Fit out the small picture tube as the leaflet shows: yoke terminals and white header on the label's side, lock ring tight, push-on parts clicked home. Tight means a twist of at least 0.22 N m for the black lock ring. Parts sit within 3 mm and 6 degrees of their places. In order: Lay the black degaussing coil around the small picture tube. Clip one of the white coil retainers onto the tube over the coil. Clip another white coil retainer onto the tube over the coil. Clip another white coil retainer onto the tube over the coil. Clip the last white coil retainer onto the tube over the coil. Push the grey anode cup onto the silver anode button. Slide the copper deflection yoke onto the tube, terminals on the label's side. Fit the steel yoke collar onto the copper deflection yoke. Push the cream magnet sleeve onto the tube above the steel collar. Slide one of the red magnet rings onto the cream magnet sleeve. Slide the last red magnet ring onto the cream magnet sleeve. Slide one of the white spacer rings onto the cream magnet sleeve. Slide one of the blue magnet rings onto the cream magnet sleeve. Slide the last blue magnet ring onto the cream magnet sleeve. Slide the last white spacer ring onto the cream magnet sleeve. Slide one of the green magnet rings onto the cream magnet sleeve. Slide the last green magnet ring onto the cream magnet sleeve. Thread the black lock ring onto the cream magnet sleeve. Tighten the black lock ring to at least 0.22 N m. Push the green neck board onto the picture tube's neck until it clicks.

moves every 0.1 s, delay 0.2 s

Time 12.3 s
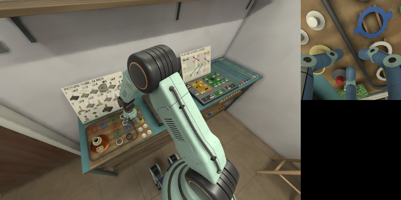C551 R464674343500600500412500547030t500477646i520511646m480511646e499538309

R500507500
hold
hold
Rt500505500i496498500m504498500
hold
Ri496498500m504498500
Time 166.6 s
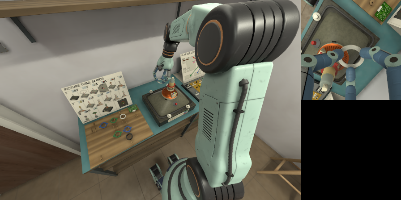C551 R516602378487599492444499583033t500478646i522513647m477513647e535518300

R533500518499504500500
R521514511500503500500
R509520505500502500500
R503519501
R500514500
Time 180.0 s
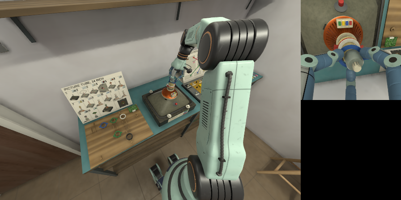C551 R538611389483598489402483505033t500478647i522512648m478513647e542526313

R497500498502500496500
R497501498503500495500
R497503499504500494500
R498504499504500493500
R499506499503501493500
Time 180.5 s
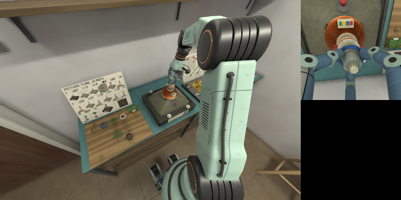C551 R537612388489599493401489505033t500477647i522512648m477512647e540524310

R499510499503500495500
R500513500502500497500
R500513500
R500510500
hold
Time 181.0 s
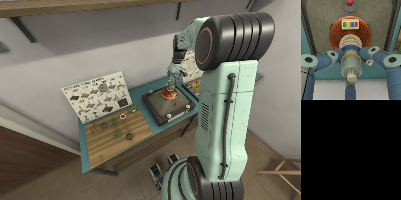C551 R537616388499600498400499505033t500478647i522512648m477512647e538523308

hold
hold
Rt500510495i485491492m515492493
Rt500502498i493496496m507497497
Rt500493499i502502498m498502499
Rt500490500i506504499m495504499
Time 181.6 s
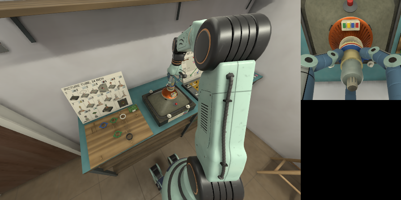C551 R537618388499600498400499505033t500478647i522512648m477512647e538523309

Rt500490501i507504500m495504500
Rt500495501i505503501
Rt500499500i502501500
hold
R500492501
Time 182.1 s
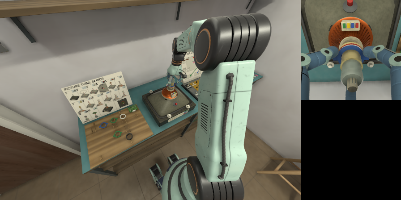C551 R537619388499600498400499505048t500468647i528516647m472516647e538523309

R500478501
R498466499500501500500
R495459498500503500500
R485465494500505500500
R471479489500507499500
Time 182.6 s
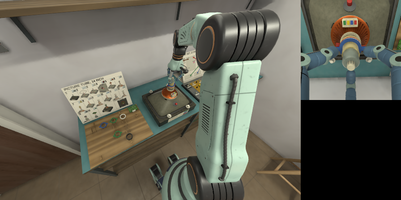C551 R537608388499600499400499506048t500468646i528516646m472516647e538522307

R459495484500509499500
R453508481499510500500
R453517481499510501500
R453522481500510501500
R454524481500510500500
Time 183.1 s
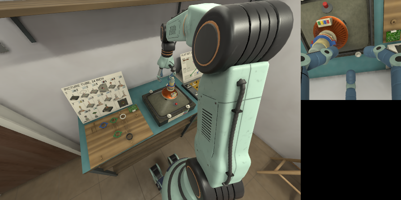C551 R518603381500600498402500522048t500468646i528516646m472516647e533518300

R454524481500510500500
R454524481500510501500
R453525481500510501500
R454525482500510500500
R454525482500510500500
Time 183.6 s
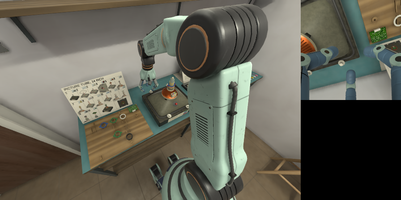C551 R492616371500600499408501540048t500468646i528516646m472516647e526519298

R455525481500510501500
R454525481500510501500
R454524481500510501500
R454524481500510501500
R454525481500510501500
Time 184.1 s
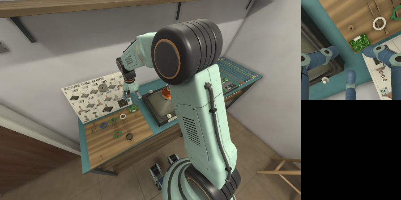C551 R467630361501600499417501556048t500468646i528516646m472516647e514524301

R455525482500510500500
R455524482500510500500
R454524482500510501500
R454525481500510501500
R454525481501510501500
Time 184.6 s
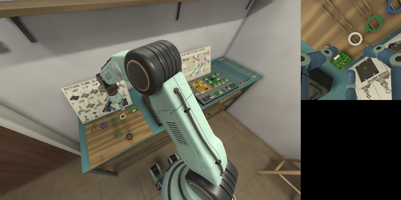C551 R442643351501600499430501571048t500468646i528516646m472516647e499534303

R455525482501509501500
R454526482500510501500
R459527483500510501500
R464531485500509501500
R476529490500507501500
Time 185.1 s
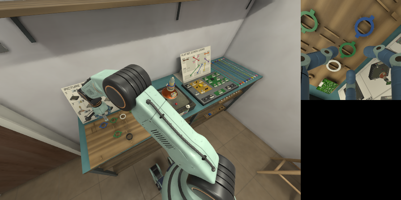C551 R417657341501600500445501583048t500468646i528516646m472516647e483549303

R488524495500504500500
R497515499500502500500
hold
hold
hold
